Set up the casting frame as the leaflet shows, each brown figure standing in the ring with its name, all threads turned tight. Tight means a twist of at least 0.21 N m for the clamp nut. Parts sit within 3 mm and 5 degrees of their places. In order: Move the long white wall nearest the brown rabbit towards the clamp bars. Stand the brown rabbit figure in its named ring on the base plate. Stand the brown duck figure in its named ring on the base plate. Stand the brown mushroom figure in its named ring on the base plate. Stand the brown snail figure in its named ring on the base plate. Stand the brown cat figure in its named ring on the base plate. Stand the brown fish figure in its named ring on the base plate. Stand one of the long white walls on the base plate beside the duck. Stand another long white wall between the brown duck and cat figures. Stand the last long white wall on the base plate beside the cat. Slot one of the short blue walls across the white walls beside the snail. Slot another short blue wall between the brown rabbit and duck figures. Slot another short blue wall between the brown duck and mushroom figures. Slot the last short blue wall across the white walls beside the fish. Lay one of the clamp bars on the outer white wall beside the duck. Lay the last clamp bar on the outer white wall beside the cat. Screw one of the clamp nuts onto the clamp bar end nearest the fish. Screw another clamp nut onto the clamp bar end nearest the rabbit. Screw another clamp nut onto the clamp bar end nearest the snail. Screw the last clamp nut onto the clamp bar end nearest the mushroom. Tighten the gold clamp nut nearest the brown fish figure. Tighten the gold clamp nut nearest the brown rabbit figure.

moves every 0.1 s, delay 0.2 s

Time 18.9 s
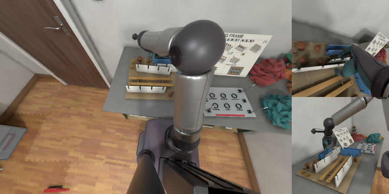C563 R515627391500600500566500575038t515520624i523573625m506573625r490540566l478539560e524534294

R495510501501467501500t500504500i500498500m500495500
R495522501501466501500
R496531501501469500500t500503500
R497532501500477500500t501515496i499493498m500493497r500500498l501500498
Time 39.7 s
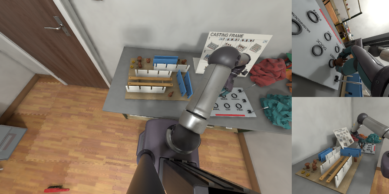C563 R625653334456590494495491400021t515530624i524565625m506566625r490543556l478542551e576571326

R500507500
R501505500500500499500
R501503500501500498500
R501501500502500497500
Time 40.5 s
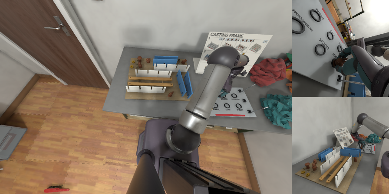C563 R625657334459591497495494400021t515530624i524565625m506566625r490543556l478542551e576571326

R496501497505500491500
hold
hold
hold
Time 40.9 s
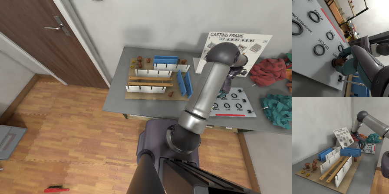C563 R624657334468595501494499400021t515530624i524565625m506566625r490543556l478542551e571566325

hold
hold
Rt501507499i500496499m500496499
Rt500501500i500499500m500499500
Rt500498500i500502500m500502500
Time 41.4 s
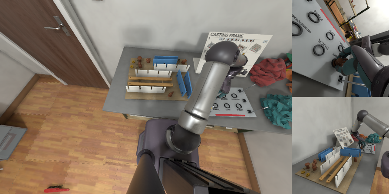C563 R624657334469595502495500400021t515530624i524565625m506566625r490543556l478542551e570565325

Rt500497499i500505500m500505500
Rt500494499i500507500m500507500r500499502l500499501
Rt500494500i500505500m500505500r500497503l500499504
Rm500502500r500498506l500499503
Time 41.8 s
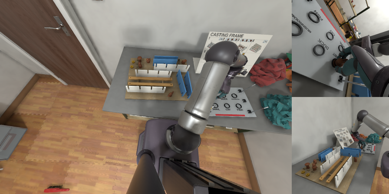C563 R624657333469595502495500400027t515527624i524568625m506569625r490543556l478542551e570565325

Rr500499504l501499505
Rl500500503
Rr500500502l500500503
Rr500500502l500500502
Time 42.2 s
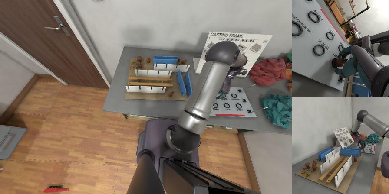C563 R624657333469595502494500400036t515521624i524572625m506572625r490541561l478540556e570565325

hold
Rr500500502
Rr500500502l501500501
hold
Rr500500502l500499501
hold
R499496500
R498490500500499500500
R495477503500495499500l501500500
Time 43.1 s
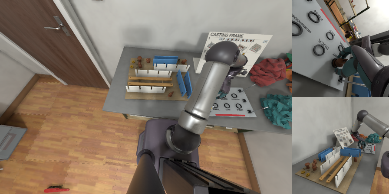C563 R624657333469595502495500400036t515521624i524572625m506572625r490540566l478539560e570565325

R489460507500490499500
R481447513501482498500
R471439520501474498500
R463445526501466497500
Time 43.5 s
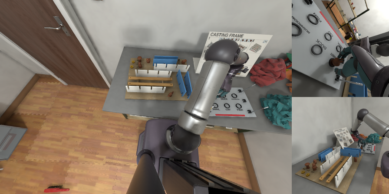C563 R623652334470595500499500400036t515521624i524572625m506572625r490540566l479539560e567562324

R458459529500461497500
R455475532501458497500
R454488532501457497500
R453495532502456497500t500496500i500505500m500505500
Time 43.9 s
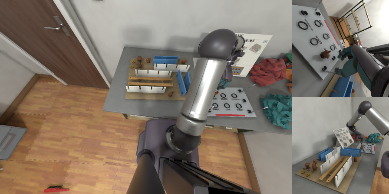C563 R613634342474596492531501405036t515521624i524572625m506572625r490540566l479539560e553551319

R454498532502456497500
R453499532502456498500m500504500
R454499532503457498500
R453500532503457498500
